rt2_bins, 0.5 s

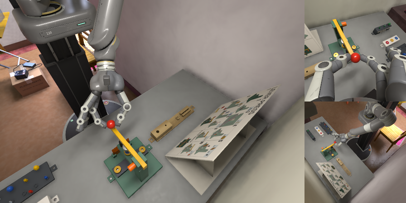R 528 -9 193, 61 -38 -69, -45 -89 10, 23, tips 0 -24 174, 30 96 176, 0 22 177, -30 95 176. Camera 860 -82 667, -51 39 -76, 61 79 0

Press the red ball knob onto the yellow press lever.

0 128 128 124 128 128 128 242 128 128 128 128 128 128 128 128 128 128 128 128
